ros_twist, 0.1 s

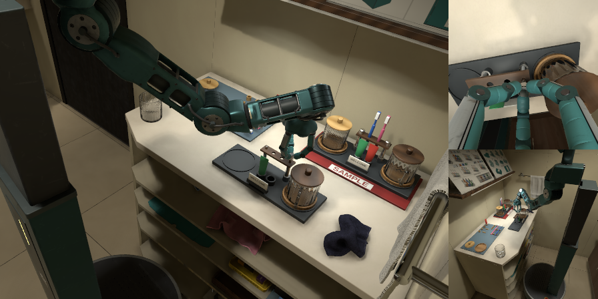R 511 -289 126, -1 0 -100, -58 -82 0, 11, tips 0 -12 151, 12 7 151, -13 7 151. Base. Camera -263 -728 821, 57 52 -63, 72 -69 8

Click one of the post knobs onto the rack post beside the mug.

twist: {linear: {x: 0.002, y: -0.001, z: -0.027}, angular: {x: 0.00, y: 0.00, z: 0.00}}
gripper: {position: 0.022}
thumb: {thumb_x: 0.000, thumb_y: 0.000, thumb_z: 0.000}
index: {index_x: 0.000, index_y: 0.000, index_z: 0.000}
middle: {middle_x: 0.010, middle_y: 0.000, middle_z: 0.000}
cmd_vel: {linear: {x: 0.000, y: 0.000}, angular: {z: 0.00}}
